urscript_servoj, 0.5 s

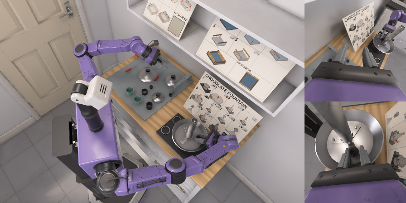R joints 91 7 62 31 119 116 -151, 582 -51 114, -46 55 -69, 77 64 0, 28. L joints 83 107 117 128 99 55 -24, 471 341 337, 73 -43 -53, -51 -86 0, 47. Torso joints 779. Base. Camera 200 -490 1325, 12 52 -85, 98 -22 0
servoj([1.5818, 0.1210, 1.0798, 0.5338, 2.0847, 2.0168, -2.6367]) # right
rq_move(178) # right
servoj([1.4453, 1.8738, 2.0472, 2.2340, 1.7219, 0.9549, -0.4222]) # left
rq_move(128) # left
set_torso([0.779])
set_base([0.000, 0.000, 0.0000])

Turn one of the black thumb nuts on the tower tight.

servoj([1.6251, 0.2261, 1.1200, 0.7713, 2.1202, 1.8623, -2.4902]) # right
servoj([1.4480, 1.8792, 2.0482, 2.2396, 1.7243, 0.9550, -0.4218]) # left
